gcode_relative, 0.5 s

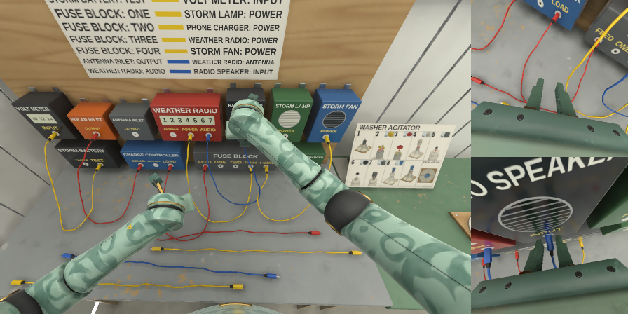R 599 -30 1049, 60 -2 -80, -2 -100 1, 23. L 408 189 937, 55 20 -81, 34 -94 0, 23. Base. Head 0 47. Camera 115 0 1476, 68 0 -74, 0 -100 0

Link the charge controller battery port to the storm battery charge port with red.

T1 G91 G1 X-17.1 Y-0.3 Z13.4
T2 G91 G1 X-4.7 Y10.1 Z-3.2 A0.0 B0.1 C4.2 S23.5
